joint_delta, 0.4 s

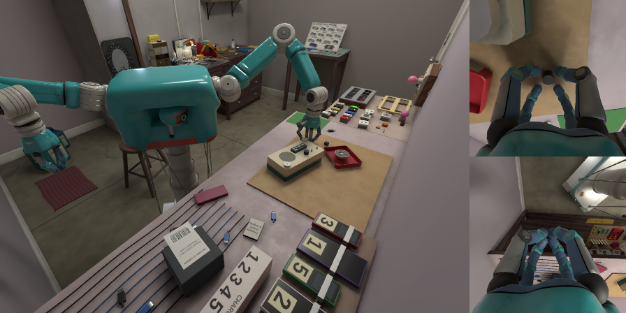R joints 106 90 -84 124 113 -88 -33, 369 -318 177, 0 1 -100, 3 100 1, 5, tips 0 -9 124, 9 0 124, 0 9 123, -9 0 123. L joints 47 135 -88 115 -63 47 -126, 181 627 29, 1 0 -100, -30 -95 0, 33, tips 0 23 123, 23 0 123, 0 -23 123, -23 0 123. Torso joints 338. Base. Camera 984 138 598, -79 13 -60, 18 98 -2

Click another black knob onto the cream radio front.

R500500500500500500500499t500500500i500500500m500500499r500500500 L497496496500496492502498t500498500i498500500m500502501r502500500 B500500500
